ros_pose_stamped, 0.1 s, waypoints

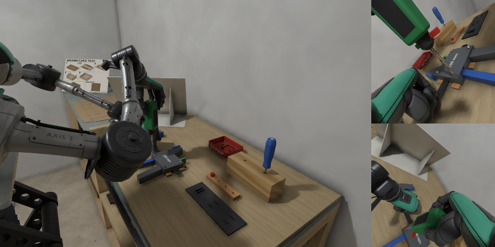R 479 80 238, 3 -5 -100, 85 53 0, 36, tips 14 20 124, 21 71 125, 4 71 125, -12 71 121, -27 66 109. L 514 134 41, 23 -17 -96, -75 60 -28, 0, tips 21 -44 81, 17 -51 126, 6 -43 74, -10 -40 66, -22 -38 59. Base. Camera 190 -630 508, 49 77 -40, 84 -53 0
right_pose: {position: {x: 0.4787, y: 0.0797, z: 0.2380}, orientation: {x: 0.483, y: 0.875, z: -0.013, w: 0.024}}
right_gripper: {position: 0.0356}
right_thumb: {thumb_x: 0.0144, thumb_y: 0.0204, thumb_z: 0.1240}
right_index: {index_x: 0.0209, index_y: 0.0707, index_z: 0.1253}
right_middle: {middle_x: 0.0040, middle_y: 0.0712, middle_z: 0.1251}
right_ring: {ring_x: -0.0124, ring_y: 0.0710, ring_z: 0.1212}
right_little: {little_x: -0.0272, little_y: 0.0665, little_z: 0.1093}
left_pose: {position: {x: 0.5137, y: 0.1336, z: 0.0406}, orientation: {x: -0.431, y: 0.891, z: -0.127, w: 0.067}}
left_gripper: {position: 0.0000}
left_thumb: {thumb_x: 0.0213, thumb_y: -0.0440, thumb_z: 0.0806}
left_index: {index_x: 0.0166, index_y: -0.0515, index_z: 0.1255}
left_middle: {middle_x: 0.0061, middle_y: -0.0434, middle_z: 0.0741}
left_ring: {ring_x: -0.0099, ring_y: -0.0400, ring_z: 0.0663}
left_little: {little_x: -0.0218, little_y: -0.0383, little_z: 0.0594}
base: {forward: 0.0000, left: 0.0000, turn_left: 0.000}

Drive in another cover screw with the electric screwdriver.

right_pose: {position: {x: 0.4792, y: 0.0748, z: 0.2256}, orientation: {x: 0.481, y: 0.876, z: -0.015, w: 0.014}}
right_gripper: {position: 0.0200}
right_thumb: {thumb_x: 0.0188, thumb_y: 0.0604, thumb_z: 0.1090}
right_index: {index_x: 0.0201, index_y: 0.0496, index_z: 0.1187}
right_middle: {middle_x: 0.0040, middle_y: 0.0581, middle_z: 0.1203}
right_ring: {ring_x: -0.0120, ring_y: 0.0660, ring_z: 0.1200}
right_little: {little_x: -0.0271, little_y: 0.0674, little_z: 0.1093}
left_pose: {position: {x: 0.5138, y: 0.1343, z: 0.0324}, orientation: {x: -0.437, y: 0.889, z: -0.125, w: 0.059}}
left_thumb: {thumb_x: 0.0218, thumb_y: -0.0441, thumb_z: 0.0810}
left_index: {index_x: 0.0156, index_y: -0.0545, index_z: 0.1255}
left_middle: {middle_x: 0.0059, middle_y: -0.0432, middle_z: 0.0739}
left_ring: {ring_x: -0.0101, ring_y: -0.0394, ring_z: 0.0663}
left_little: {little_x: -0.0217, little_y: -0.0384, little_z: 0.0593}
base: {forward: -0.0002, left: -0.0003, turn_left: 0.000}
